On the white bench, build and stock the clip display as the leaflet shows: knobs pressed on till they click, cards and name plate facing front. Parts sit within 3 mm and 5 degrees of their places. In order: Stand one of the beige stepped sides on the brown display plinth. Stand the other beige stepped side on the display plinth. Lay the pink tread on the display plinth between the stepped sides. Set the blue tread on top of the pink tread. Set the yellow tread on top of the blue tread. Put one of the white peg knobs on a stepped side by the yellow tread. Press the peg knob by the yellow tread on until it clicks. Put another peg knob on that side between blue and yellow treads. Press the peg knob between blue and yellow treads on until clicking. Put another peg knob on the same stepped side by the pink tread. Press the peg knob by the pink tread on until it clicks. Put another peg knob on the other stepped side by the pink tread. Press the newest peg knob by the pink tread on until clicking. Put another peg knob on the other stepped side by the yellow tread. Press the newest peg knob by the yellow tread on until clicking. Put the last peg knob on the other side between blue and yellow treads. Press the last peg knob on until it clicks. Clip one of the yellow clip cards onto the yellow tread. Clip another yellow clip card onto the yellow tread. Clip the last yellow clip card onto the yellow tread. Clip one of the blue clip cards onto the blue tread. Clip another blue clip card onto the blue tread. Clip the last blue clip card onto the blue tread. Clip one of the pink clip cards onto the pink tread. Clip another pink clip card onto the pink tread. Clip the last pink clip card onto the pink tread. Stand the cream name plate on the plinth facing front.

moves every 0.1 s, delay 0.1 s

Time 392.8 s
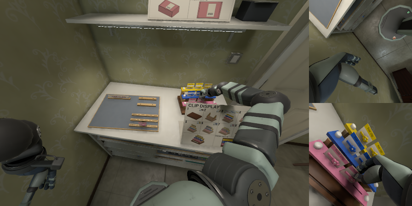C547 R594644397507600505497495600000t512533604i520543605m505544606r492536546e598564307 L421594250490555417527421445080t513510603i518411604m503410605r489410602e416510223 E474547

R499499499
hold
R498500498
R498500498
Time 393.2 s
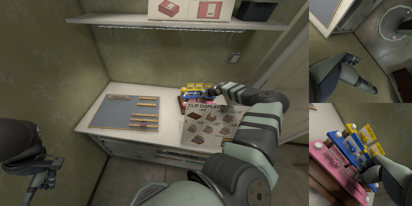C547 R594644397507600505497495600000t512533604i520543605m505544606r492536546e598564308 L421594250490555417527421445080t513510603i518411604m503410605r489410602e416510223 E474547

R499500498500500501500t502508497m500496498
R501501498500500502500
R502502497501500503500
R503503497501500504500
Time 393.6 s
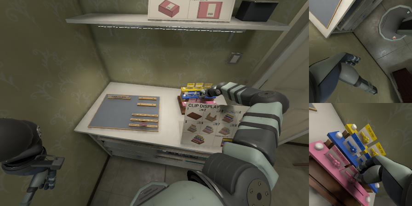C547 R594645397504600506497494600000t512533604i520543605m505544605r492536546e599565307 L421594250490555417527421445080t513510603i518411604m503410605r489410602e416510223 E474547

R503504497501500504500
R504505497500500503500
hold
hold
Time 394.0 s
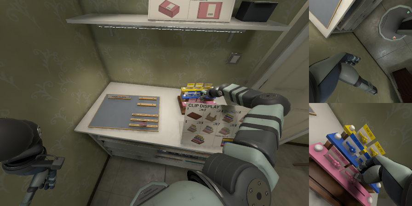C547 R594645398499600507497493600000t513533604i520544605m505544605r492536546e600566307 L421594250490555417527421445080t513510603i518411604m503410605r489410602e416510224 E474547

R502504497
hold
hold
R502501496
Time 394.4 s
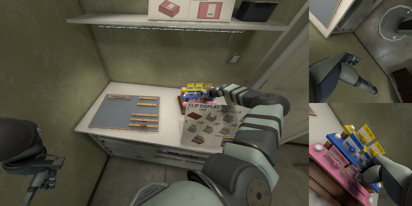C547 R594645398499600507497493600000t513533604i520544605m505544605r492536546e600566307 L421594250490555417527421445080t513510603i518411604m503410605r489410602e416510224 E474547

R502499496
R502497498
R501496498
hold
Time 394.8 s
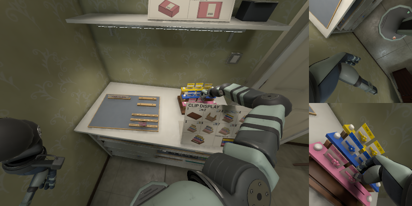C548 R595644397499600507498493600000t513533604i520544605m505544605r492536546e600566306 L421594250490555417527421445080t513510603i518411604m503410605r489410602e416510223 E474547

hold
hold
hold
hold
R500498499501500499500
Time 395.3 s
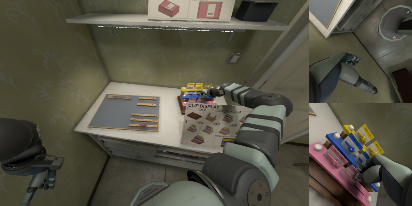C547 R595644397499600507498493600000t513533604i520544605m505544605r492536546e600566306 L421594250490555417527421445080t513510603i518411604m503410605r489410602e416510223 E474547

R500498499502501497500
R499498498503501497500
R499497498503501497500
R500498498502501497500
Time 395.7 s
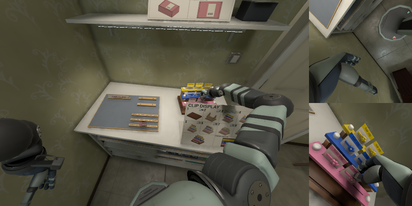C547 R595644397503599510498490600000t513533604i520544605m505544605r492536546e601566305 L421594250490555417527421445080t513510603i518411604m503410605r489410602e416510223 E474547

R500498499502500497500
hold
hold
hold
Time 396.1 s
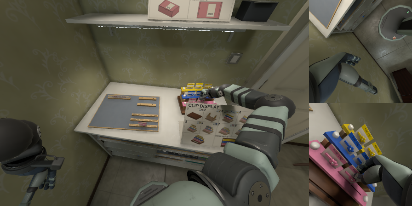C547 R595644397506599512498488599000t513533604i520544605m505544605r492536546e601566305 L421594250490555417527421445080t513510603i518411604m503410605r489410602e416510223 E474547

R499499498
hold
Rm500495497
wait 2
R500500499
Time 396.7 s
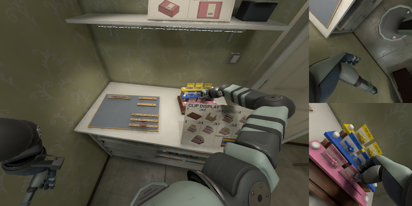C547 R595644397506599512498488599000t513533604i520544605m506544605r492536546e601566305 L421594250490555417527421445080t513510603i518411604m503410605r489410602e416510223 E474547

R500501499
hold
R499500498
hold
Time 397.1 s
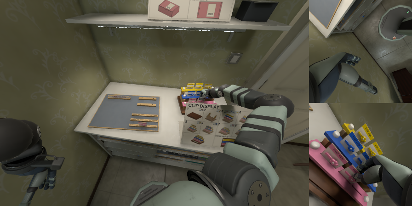C547 R595644397506599512498488599000t513533604i520544605m506544605r492536546e601566305 L421594250490555417527421445080t513510603i518411604m503410605r489410602e416510223 E474547

R499500499
R499500499500501499500
R499499499
R498500499500500500500
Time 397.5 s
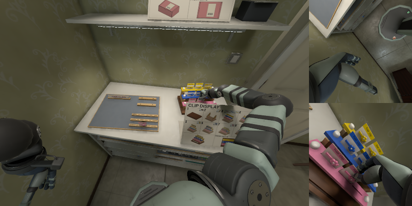C547 R595645398507599512499488599000t513533604i520544605m506544605r492536546e600566306 L421594250490555417527421445080t513510603i518411604m503410605r489410602e416510223 E474547

hold
R499501498500500501500
R500502497500500502500
R502503497501500503500
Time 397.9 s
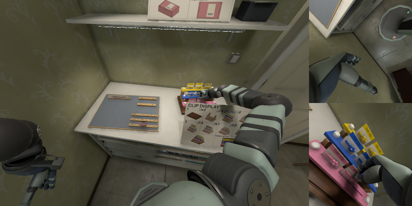C547 R594645398505599512499488599000t513533604i520543605m506544605r492536546e600566306 L421594250490555417527421445080t513510603i518411604m503410605r489410602e416510224 E474547

R502504497501500504500
R503505497500500503500
R503506497500500503500
hold
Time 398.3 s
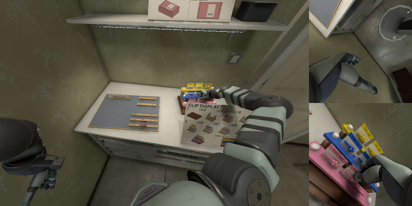C547 R595645398500599514500486599000t513533604i520543605m506544605r492536546e602568305 L421594250490555417527421445080t513510603i518411604m503410605r489410602e416510224 E474547

hold
hold
hold
hold
R502502496
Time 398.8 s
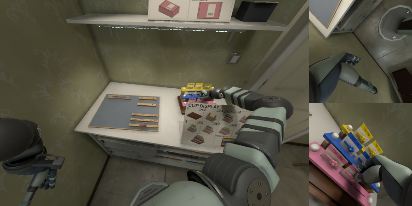C547 R595645398499599514500486599000t513533604i520543605m506544605r492536546e602568305 L421594251490555417527421445080t513510603i518411604m503410605r489410602e416510224 E474547

R502500496
R502498497
R501496498
hold
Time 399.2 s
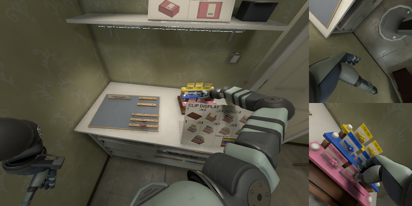C547 R595645397499599513500487599000t513533604i520544605m506544605r492536546e602568304 L421594250490555417527421445080t513510603i518411604m503410605r489410602e416510223 E474547

hold
hold
hold
hold
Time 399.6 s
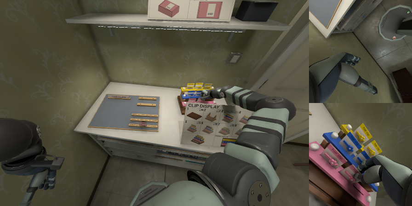C547 R595644397499599513500487599000t513533604i520544605m506544605r492536546e602568304 L421594250490555417527421445080t513510603i518411604m503410605r489410602e416510223 E474547

R499498499500499498500
R498497499500499495500
R498497498500499495500
R498497498499499496500e498500502
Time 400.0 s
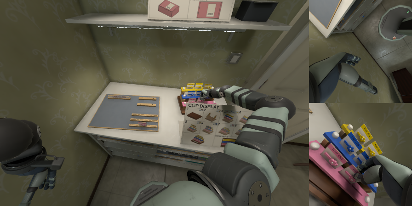C547 R595644397505599513498487599000t513533604i520544605m506544605r492536546e601567304 L421594250490555417527421445080t513510603i518411604m503410605r489410602e416510223 E474547

R498498498499499497500
hold
hold
hold
hold
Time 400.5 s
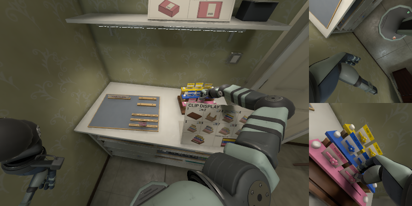C547 R595644397507599512497488599000t513533604i520544605m506544605r492536546e601567304 L421594250490555417527421445080t513510603i518411604m503410605r489410602e416510223 E474547

R500499498
R500500498501501500500
R500501498
hold
R499500498
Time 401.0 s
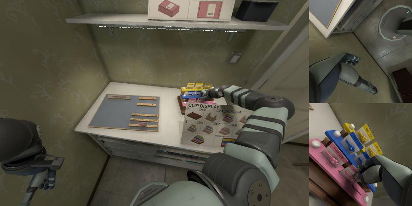C547 R595645397507599513498488599000t513533604i520544605m506544605r492536546e601567304 L421594250490555417527421445080t513510603i518411604m503410605r489410602e416510223 E474547

hold
hold
R500499499
R499499500
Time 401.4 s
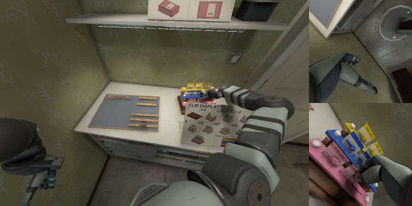C547 R595645397507599513498487599000t513533604i520544605m506544605r492536546e601567304 L421594250490555417527421445080t513510603i518411604m503410605r489410602e416510223 E474547

R498499499
R498500498
hold
R499500498500500501500
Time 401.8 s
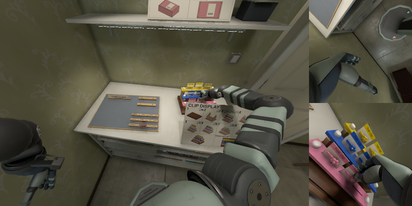C547 R594645397507599513498487599000t513533604i520544605m506544605r492536546e601567305 L421594250490555417527421445080t513510603i518411604m503410605r489410602e416510223 E474547

R500501498500500502500
R502501498501500503500
R503501497501500504500
R503501497501500504500
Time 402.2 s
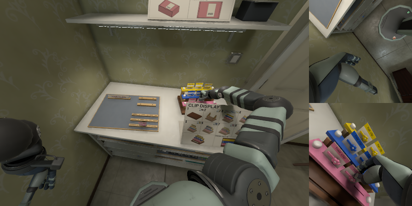C547 R595646397503599513498487599000t513533604i520544605m506544605r492536546e602568304 L421594250490555417527421445080t513510603i518411604m503410605r489410602e416510223 E474547

R502501498501500503500
hold
R500500498
hold
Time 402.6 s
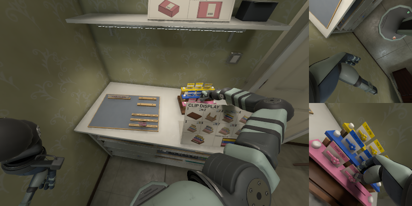C547 R595647397500599514498486599000t513533604i520544605m506544605r492536546e602569304 L421594250490555417527421445080t513510603i518411604m503410605r489410602e416510223 E474547

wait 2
Rt501504499i499498499m500498499
Rt499500500i500499500m500499500
Rt500499500i500501500m500501500
hold
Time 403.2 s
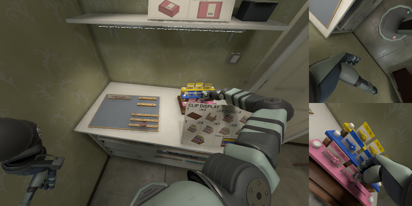C547 R596647397500599514498486599000t513532604i520544606m506544605r492536546e602569304 L421594250490555417527421445080t513510603i518411604m503410605r489410602e416510223 E474547

Rt500499500i500501500m500501500
Rt500499500i500502500m500502500
Rt500495500i500505500m500505500
Rt500494500i500507500m500507500r500499504
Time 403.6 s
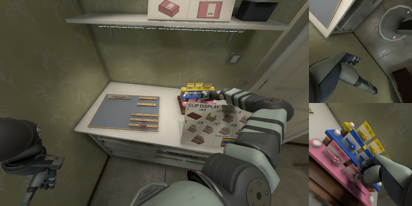C547 R596647397500599514498486599003t513531604i520546605m506546605r492536546e602569304 L421594250490555417527421445080t513510603i518411604m503410605r489410602e416510223 E474547

Rt500495500r500497505
Rt500498500r500498506
Rr500499505
Rr500500504
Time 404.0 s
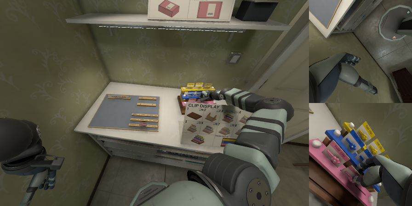C547 R596647397500599514498486599014t513526604i520552606m506553605r492533552e602569304 L421594250490555417527421445080t513510603i518411604m503410605r489410602e416510223 E474547

Rm499500500
hold
hold
hold
R499498499502500500500
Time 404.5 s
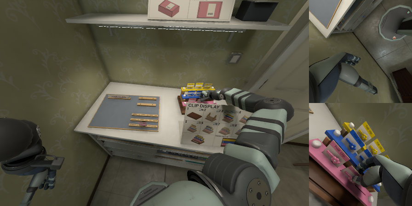C547 R595647397500599514498486599014t513526604i520552606m505553605r492534555e602569304 L421594250490555417527421445080t513510603i518411604m503410605r489410602e416510223 E474547

R499498499506500501500
R500498499509500501500
R501498499510500500500
R500498499507500500500
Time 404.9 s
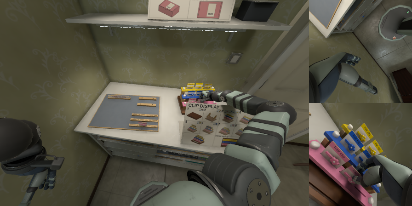C547 R595647398499597523499477597014t513526604i520552606m505553605r492534555e605572300 L421594250490555417527421445080t513510603i518411604m503410605r489410602e416510223 E474547

R499498499504500500500
hold
R499499499500500500500
hold
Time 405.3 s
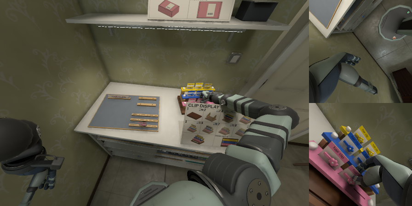C547 R595647398499596528499472596014t513526604i520552606m505553605r492534555e606573299 L421594250490555417527421445080t513510603i518411604m503410605r489410602e416510223 E474547

hold
hold
hold
R500498499
hold
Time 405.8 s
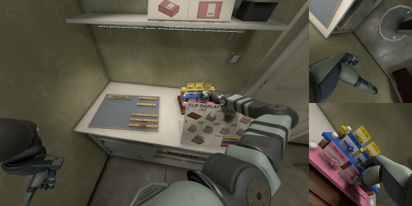C547 R595647399499596528499472596014t513526604i520552606m505553605r492534555e606573300 L421594250490555417527421445080t513510603i518411604m503410605r489410602e416510223 E474547

hold
R499499499
hold
R500498499
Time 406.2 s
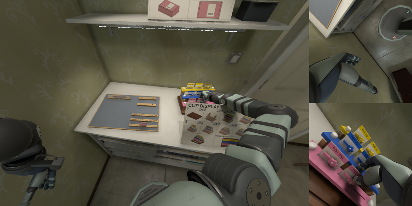C547 R595647399499596528498472596014t513526604i520552606m505553605r492534555e605573300 L421594250490555417527421445080t513510603i518411604m503410605r489410602e416510223 E474547

hold
hold
hold
R499498498
R499498497
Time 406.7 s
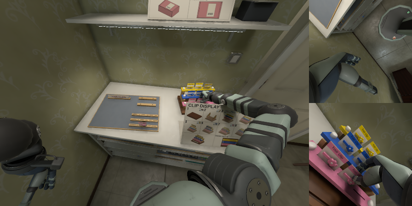C547 R595647399499596528499472596014t513526604i520552606m505553605r492534555e605573300 L421594250490555417527421445080t513510603i518411604m503410605r489410602e416510223 E474547

hold
R500499498
R500499499
R499499500
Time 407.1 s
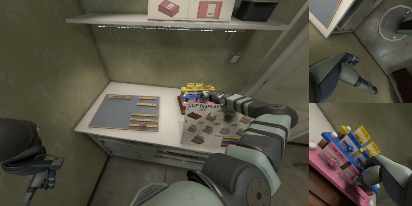C547 R595647399499596528499472596014t513526604i520552606m505553605r492534555e605573300 L421594250490555417527421445080t513510603i518411604m503410605r489410602e416510223 E474547

hold
hold
R500498498
hold
hold
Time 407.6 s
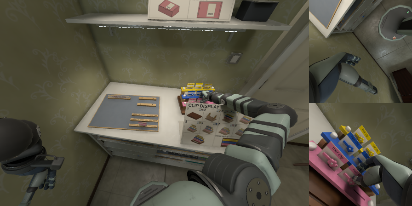C547 R595647399499596528499472596014t513526604i520552606m505553605r492534555e605572300 L421594250490555417527421445080t513510603i518411604m503410605r489410602e416510223 E474547

hold
R499498497
R500498495
R500499494
R500499494
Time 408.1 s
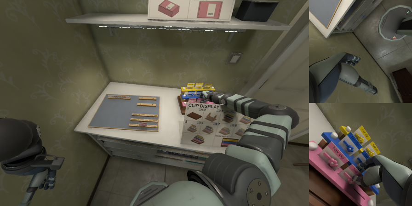C547 R595647398499596528499472596014t513526604i520552606m505553605r492534555e606573299 L421594250490555417527421445080t513510603i518411604m503410605r489410602e416510223 E474547

R500498495
R500499495
R499499495
R500499494
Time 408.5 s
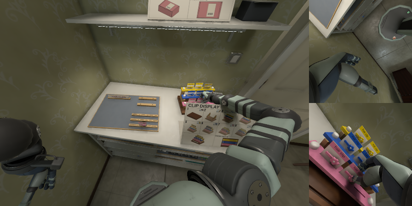C547 R595647397499596528499472596014t513526604i520552606m505553605r492534555e608575297 L421594250490555417527421445080t513510603i518411604m503410605r489410602e416510223 E474547

R500499494
R500499495
R500499495
R500499495
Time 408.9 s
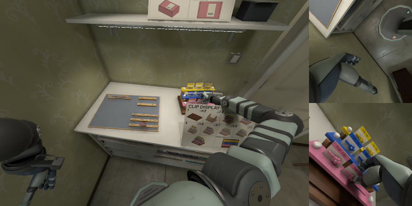C547 R595647395499596529499471596014t513526604i520552606m505553605r492534555e609577295 L421594250490555417527421445080t513510603i518411604m503410605r489410602e416510223 E474547

R500499497
R500499501
R500499503
R500498503
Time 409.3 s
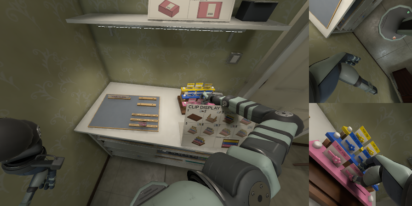C547 R596647396499596528499472596014t513526604i520552606m505553605r492534555e608575296 L421594250490555417527421445080t513510603i518411604m503410605r489410602e416510223 E474547

R499497503
R499498502
R499498501
R499497501
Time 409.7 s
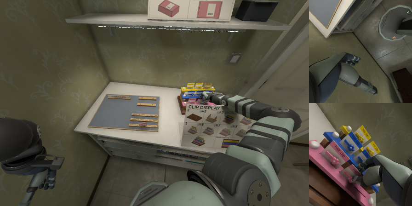C547 R595647397499596528499472596014t513526604i520552606m505553605r492534555e607574298 L421594250490555417527421445080t513510603i518411604m503410605r489410602e416510223 E474547

hold
R500499500
hold
hold
